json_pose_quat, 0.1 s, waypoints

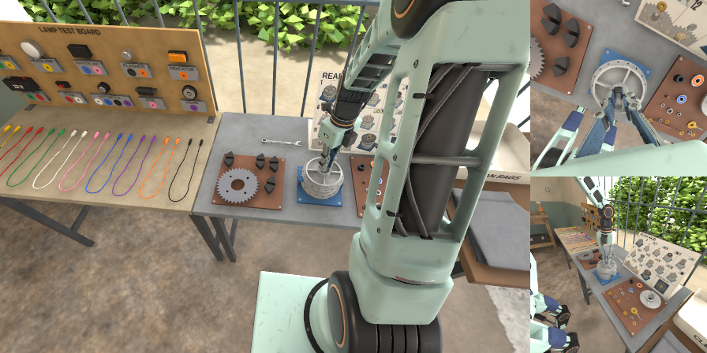R 469 -5 128, 0 1 -100, 65 -76 -1, 17. Base. Camera -8 143 710, 57 6 -82, 11 -99 0
{"arm": {"position": [0.469, -0.005, 0.128], "rotation": [0.003, -0.938, -0.346, 0.000], "gripper": 0.017}, "base": [0.000, 0.000, 0.000]}

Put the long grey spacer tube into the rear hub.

{"arm": {"position": [0.470, -0.005, 0.120], "rotation": [0.002, -0.937, -0.348, 0.001], "gripper": 0.014}}
